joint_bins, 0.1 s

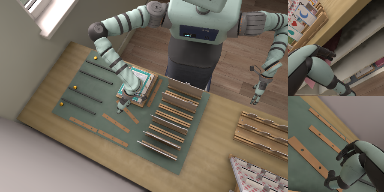R joints 107 74 -106 113 -149 86 -100, 564 -299 814, -4 -7 -100, 84 -54 0, 17, tips 14 19 91, 14 60 91, 5 37 63. L joints -35 43 22 143 58 -66 35, 287 384 720, -1 0 -100, -100 0 1, 81, tips 13 10 103, 18 -89 104, 3 -90 105. Torso joints 140. Base. Camera 839 -5 1832, -34 -19 -92, -26 96 -10

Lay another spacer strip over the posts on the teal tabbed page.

124 126 127 127 125 126 132 53 128 128 128 128 128 128 128 128 128 128 128 128 128 128 128 128 255 128 128 128 128 128 128 128 128 128 128 128 128 128
